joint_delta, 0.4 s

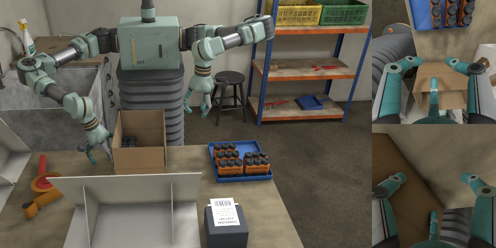R joints 85 45 -103 103 -106 69 7, 487 -171 900, 1 31 -95, -88 -46 -16, 119, tips 0 -68 146, 58 34 147, -58 34 147. L joints 116 43 -110 112 -101 92 65, 458 191 1082, 3 -7 -100, 89 46 0, 53, tips 0 35 147, 30 -17 147, -30 -17 147. Torso joints 410. Base. Camera 1539 58 1695, -85 7 -53, 7 100 0

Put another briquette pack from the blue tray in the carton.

R500499500500499500502502t500500500i500500500m497500500 L528618436434451574577499t500501500i500500500m499500500 B500500500
